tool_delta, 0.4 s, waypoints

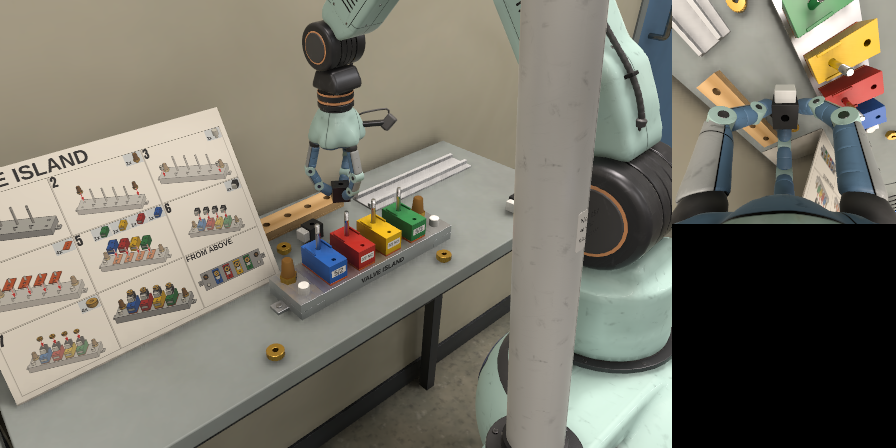R -9 475 865, 0 100 0, -37 0 -93, 25, tips 0 -21 146, 20 12 146, -16 10 145. Base. Camera 586, -2 54 84, 100 3 0

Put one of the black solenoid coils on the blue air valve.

R511598455500504589485t500513494i484488491m513493493 B500500500
